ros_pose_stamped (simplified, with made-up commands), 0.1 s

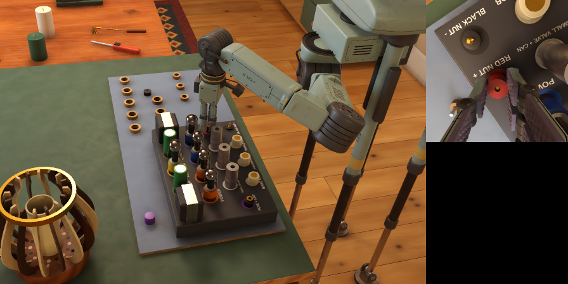R 571 72 89, 0 0 -100, 49 87 0, 22. Base. Camera 882 1125 952, -22 -73 -65, -97 24 6
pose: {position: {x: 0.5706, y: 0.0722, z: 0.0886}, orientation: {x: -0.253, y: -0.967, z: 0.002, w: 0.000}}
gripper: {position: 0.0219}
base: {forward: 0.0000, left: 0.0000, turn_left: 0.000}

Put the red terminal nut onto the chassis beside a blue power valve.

pose: {position: {x: 0.5706, y: 0.0722, z: 0.0906}, orientation: {x: -0.254, y: -0.967, z: 0.002, w: 0.000}}
gripper: {position: 0.0008}
base: {forward: -0.0001, left: -0.0001, turn_left: 0.000}
